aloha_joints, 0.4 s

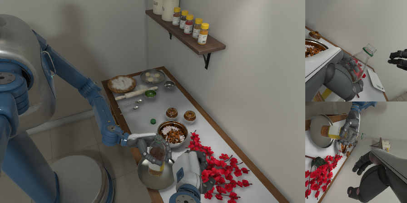R joints 75 101 -93 103 158 -40 -153, 616 -620 290, 82 2 -57, -2 100 0, 54, tips 21 29 177, 33 104 178, 9 104 177, -14 57 94, -30 55 85. L joints 34 -4 -86 92 -36 -56 153, 541 -449 165, 25 -93 -27, -97 -26 0, 26, tips 25 -44 172, 29 -97 175, 6 -85 177, -18 -97 172, -40 -113 155. Torso joints 453. Camera 297 -862 958, 31 67 -67, 91 -41 0
[0.598, -0.066, -1.497, 1.607, -0.626, -0.978, 2.676, 0.19, 0.025, -0.044, 0.172, 0.029, -0.097, 0.175, 0.006, -0.085, 0.177, -0.018, -0.097, 0.172, -0.040, -0.113, 0.155, 1.313, 1.769, -1.622, 1.795, 2.749, -0.697, -2.670, 0.40, 0.021, 0.029, 0.177, 0.033, 0.104, 0.178, 0.009, 0.104, 0.177, -0.014, 0.057, 0.094, -0.030, 0.055, 0.085, 0.453]

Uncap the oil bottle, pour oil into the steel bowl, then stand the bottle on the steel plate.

[0.591, -0.066, -1.503, 1.587, -0.641, -0.966, 2.687, 0.08, 0.027, -0.085, 0.157, 0.029, -0.077, 0.171, 0.006, -0.072, 0.172, -0.017, -0.090, 0.170, -0.039, -0.108, 0.155, 1.313, 1.768, -1.622, 1.795, 2.750, -0.697, -2.670, 0.40, 0.021, 0.029, 0.177, 0.034, 0.105, 0.178, 0.009, 0.104, 0.177, -0.014, 0.057, 0.094, -0.030, 0.055, 0.084, 0.453]
